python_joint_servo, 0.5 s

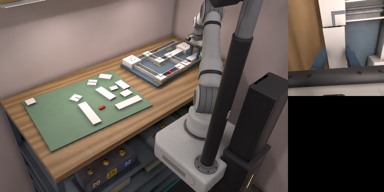R joints 47 48 76 0 56 39, 502 -473 943, 0 1 -100, 100 6 0, 42. Torso joints 532. Base. Camera -367 762 1744, 58 -54 -61, -66 -75 4
arm.servo_j([0.822, 0.833, 1.334, 0.008, 0.982, 0.682])
arm.gripper.move(0.042)
torso.move(0.532)
base.move(0.000, 0.000, 0.000)

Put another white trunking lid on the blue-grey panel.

arm.servo_j([0.823, 0.875, 1.337, 0.008, 0.938, 0.681])
arm.gripper.move(0.032)
